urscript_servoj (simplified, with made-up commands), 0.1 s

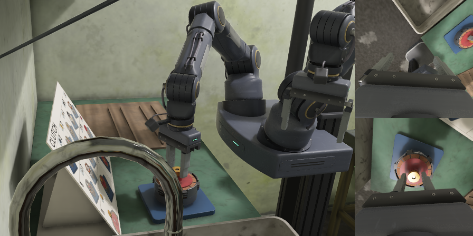R joints -46 73 6 59 -20 65 34, 425 233 102, 0 0 -100, 44 -90 0, 41. L joints 9 -28 -24 119 -28 77 18, 178 422 280, 0 0 -100, 71 -70 0, 110. Torso joints 533. Base. Camera 708 1115 611, -28 -89 -37, -96 28 6
right: servoj([-0.8094, 1.2734, 0.0979, 1.0304, -0.3547, 1.1296, 0.5884])
right: rq_move(160)
left: servoj([0.1635, -0.4806, -0.4104, 2.0768, -0.4963, 1.3393, 0.3147])
left: rq_move(0)
set_torso([0.533])
set_base([0.000, 0.000, 0.0000])

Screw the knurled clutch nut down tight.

right: servoj([-0.7716, 1.2829, 0.1823, 1.0241, -0.4490, 1.1527, 0.1713])
set_base([0.000, 0.000, 0.0001])
